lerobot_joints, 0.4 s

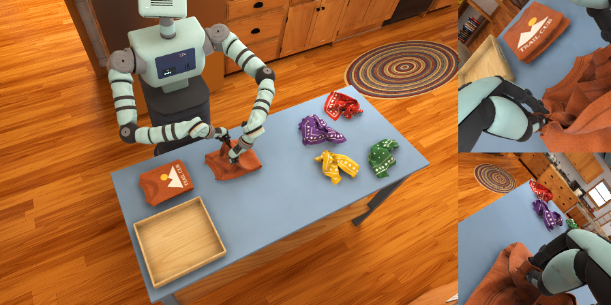R joints 59 26 -52 95 92 -69 1, 439 78 952, 2 16 -99, 9 98 16, 0, tips 10 41 101, 17 42 104, 3 47 105. L joints 79 38 -70 67 124 -77 -24, 562 87 951, -2 17 -98, -10 98 18, 0, tips 14 -42 101, 22 -47 105, 3 -41 103. Torso joints 284. Base. Camera 1210 -296 2098, -50 27 -82, 43 90 3
{"right_j1.pos": 58.9, "right_j2.pos": 25.8, "right_j3.pos": -51.8, "right_j4.pos": 95.5, "right_j5.pos": 91.8, "right_j6.pos": -68.9, "right_j7.pos": 0.5, "right_grip.pos": 0, "right_thumb_x.pos": 10.1, "right_thumb_y.pos": 40.7, "right_thumb_z.pos": 100.9, "right_index_x.pos": 17.4, "right_index_y.pos": 41.9, "right_index_z.pos": 103.8, "right_middle_x.pos": 3.3, "right_middle_y.pos": 46.5, "right_middle_z.pos": 104.8, "left_j1.pos": 78.7, "left_j2.pos": 38.2, "left_j3.pos": -69.6, "left_j4.pos": 67.1, "left_j5.pos": 123.7, "left_j6.pos": -77.4, "left_j7.pos": -23.5, "left_grip.pos": 0, "left_thumb_x.pos": 14.4, "left_thumb_y.pos": -41.8, "left_thumb_z.pos": 101.1, "left_index_x.pos": 22.0, "left_index_y.pos": -46.6, "left_index_z.pos": 105.3, "left_middle_x.pos": 3.2, "left_middle_y.pos": -40.8, "left_middle_z.pos": 102.6, "t1.pos": 284.1, "forward.pos": 0.0, "left.pos": 0.0, "turn_left.pos": 0.0}

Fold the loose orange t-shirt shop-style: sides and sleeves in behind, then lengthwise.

{"right_j1.pos": 54.3, "right_j2.pos": 27.0, "right_j3.pos": -49.0, "right_j4.pos": 94.8, "right_j5.pos": 92.3, "right_j6.pos": -64.6, "right_j7.pos": -6.9, "right_grip.pos": 0, "right_thumb_x.pos": 15.8, "right_thumb_y.pos": 57.5, "right_thumb_z.pos": 91.6, "right_index_x.pos": 16.7, "right_index_y.pos": 28.6, "right_index_z.pos": 96.7, "right_middle_x.pos": 3.8, "right_middle_y.pos": 38.8, "right_middle_z.pos": 101.0, "left_j1.pos": 81.8, "left_j2.pos": 32.0, "left_j3.pos": -72.6, "left_j4.pos": 60.3, "left_j5.pos": 121.7, "left_j6.pos": -79.6, "left_j7.pos": -20.4, "left_grip.pos": 0, "left_thumb_x.pos": 15.9, "left_thumb_y.pos": -59.4, "left_thumb_z.pos": 90.9, "left_index_x.pos": 16.2, "left_index_y.pos": -30.1, "left_index_z.pos": 97.4, "left_middle_x.pos": 3.8, "left_middle_y.pos": -36.6, "left_middle_z.pos": 100.5, "t1.pos": 284.1, "forward.pos": 0.0, "left.pos": 0.0, "turn_left.pos": 0.0}
